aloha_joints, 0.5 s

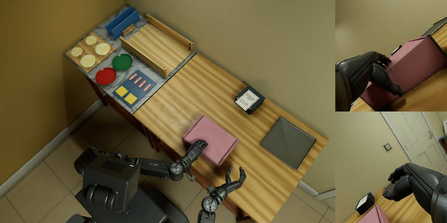R joints -14 26 -21 118 -69 -36 162, 488 -197 172, 87 48 -13, 50 -84 21, 29, tips 12 18 104, 17 60 105, 4 60 105, -10 62 102, -23 63 92. L joints 11 12 -59 100 -52 -64 76, 481 -5 61, 58 2 -81, -81 -2 -58, 79, tips 12 5 105, 18 -87 105, 3 -87 105, -10 -85 103, -23 -82 89. Torso joints 810. Base. Camera 122 -218 1382, 28 34 -90, 67 -74 -7
[0.193, 0.216, -1.024, 1.737, -0.911, -1.115, 1.321, 0.99, 0.012, 0.005, 0.105, 0.018, -0.087, 0.105, 0.003, -0.087, 0.105, -0.010, -0.085, 0.103, -0.023, -0.082, 0.089, -0.252, 0.461, -0.362, 2.057, -1.200, -0.630, 2.819, 0.36, 0.012, 0.018, 0.104, 0.017, 0.060, 0.105, 0.004, 0.060, 0.105, -0.010, 0.062, 0.102, -0.023, 0.063, 0.092, 0.810, 0.000, 0.000, 0.000]

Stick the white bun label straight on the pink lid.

[0.224, 0.361, -0.965, 1.990, -0.695, -1.102, 1.134, 0.77, 0.012, -0.006, 0.106, 0.018, -0.076, 0.106, 0.003, -0.082, 0.105, -0.010, -0.085, 0.103, -0.023, -0.082, 0.089, -0.253, 0.460, -0.362, 2.056, -1.204, -0.630, 2.821, 0.36, 0.013, 0.019, 0.104, 0.017, 0.060, 0.105, 0.004, 0.060, 0.105, -0.010, 0.062, 0.102, -0.023, 0.064, 0.091, 0.811, 0.000, 0.000, 0.000]
